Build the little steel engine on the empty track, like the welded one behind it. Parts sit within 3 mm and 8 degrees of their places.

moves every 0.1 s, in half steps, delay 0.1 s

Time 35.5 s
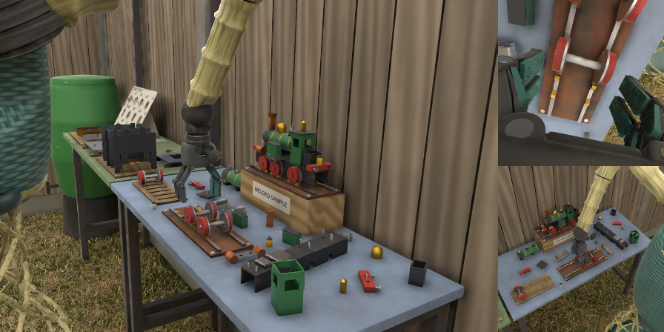C515 R465597541500600499414500449092e503437493

R444494591500500500506e466526546
R443496592e464530548
R443500592e464536548
R444500594e461536548
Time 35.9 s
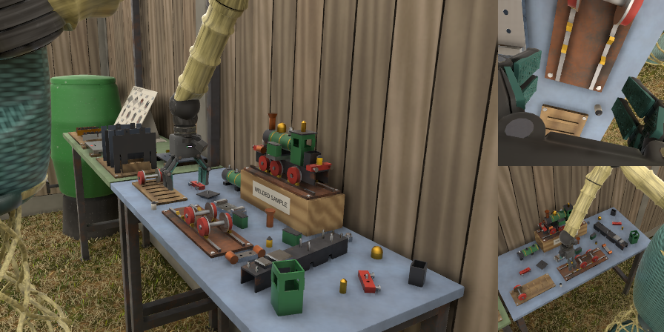C515 R453595560500600499414500449098e495444503

R443502595e459540547
R443500595e454538547
R443500592e451540547
R444498594e450542546
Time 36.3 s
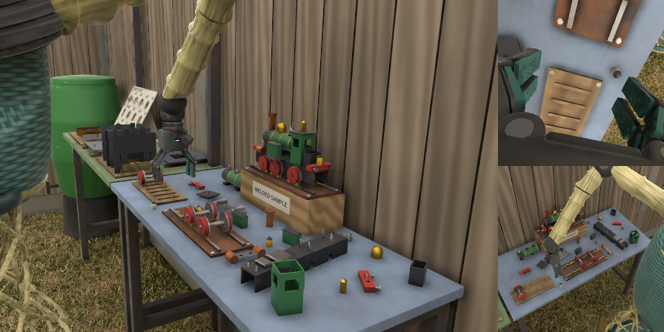C515 R441596581500600499414499449098e485453514

R444502594e448546544
R444502594e444546543
R443502592e441546540
R443504592e437556542
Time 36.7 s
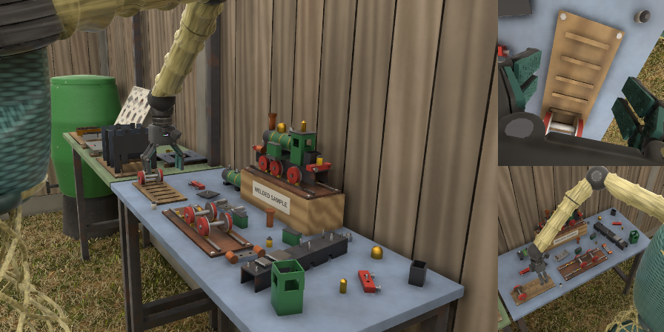C515 R429596602500600499414499449098e473464523

R446504592e434558539
R451508584e438564535
R457510573e454572524
R471512550e468558516
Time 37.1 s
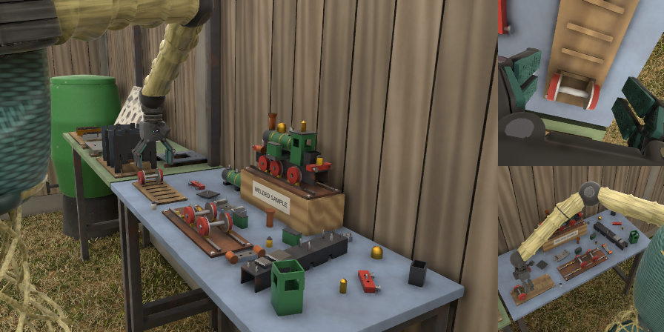C515 R417597621500600498414499449098e461479530

R486512528e479530507
R494508511e492510506
Re499504501
hold
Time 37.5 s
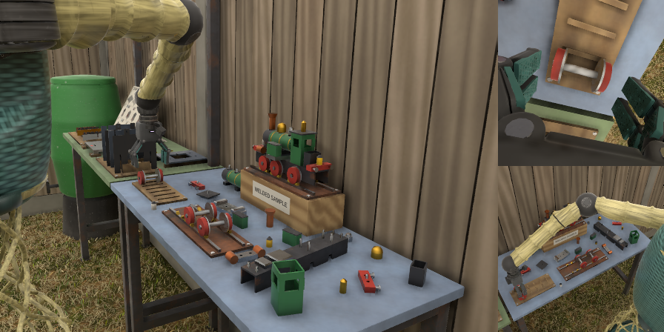C515 R414599627500600499414500449098e457483532

hold
hold
hold
R501500499
hold
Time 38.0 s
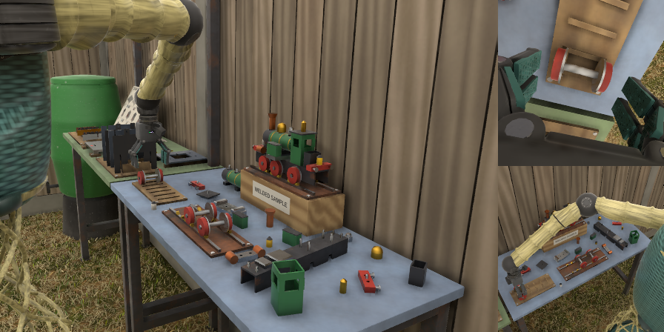C515 R414599627501600500414500449098e458483532

hold
hold
R500506500
R497514500e504522501
R497524500
